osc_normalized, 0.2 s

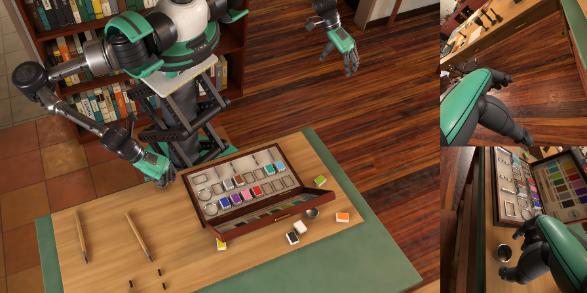R 310 -365 55, -1 -1 -100, 81 59 -1, 37, tips 15 11 124, 15 82 125, 6 44 74, -10 40 66, -22 39 59. L 448 342 148, 1 0 -100, -100 -1 -1, 96, tips 15 12 123, 21 -106 124, 4 -106 125, -13 -107 122, -28 -104 102. Base. Camera 903 -722 1075, -42 44 -79, 72 69 0

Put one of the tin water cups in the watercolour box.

[0.002, 0.000, -0.056, 0.009, -0.011, 0.015, 0.38, 0.000, 0.012, 0.000, 0.000, -0.012, 0.000, 0.000, 0.000, 0.000, 0.000, 0.000, 0.000, 0.000, 0.000, 0.000, 0.000, 0.000, 0.000, 0.000, 0.000, 0.000, -1.00, 0.000, 0.000, 0.000, 0.000, 0.000, 0.000, 0.000, 0.000, 0.000, 0.000, 0.000, 0.000, 0.000, 0.000, 0.000, 0.000, 0.000, 0.000]
